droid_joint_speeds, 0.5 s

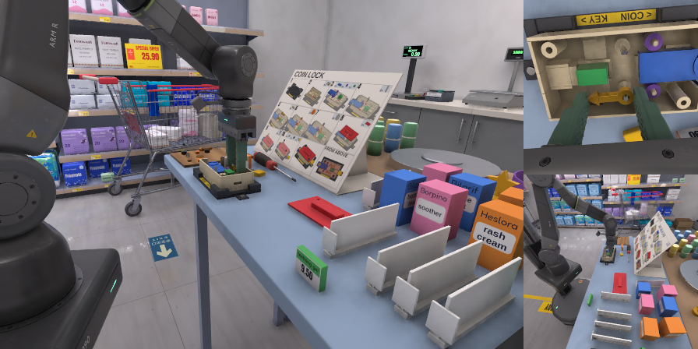R joints -44 27 95 0 58 22, 414 249 49, 0 0 -100, -36 93 0, 44. Torso joints 378. Base. Camera 370 -440 266, 14 93 -33, 99 -14 3

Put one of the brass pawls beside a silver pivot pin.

[0.00, 0.03, 0.02, 0.00, -0.05, 0.00, 0.47, 0.000, 0.000, 0.000, 0.000]
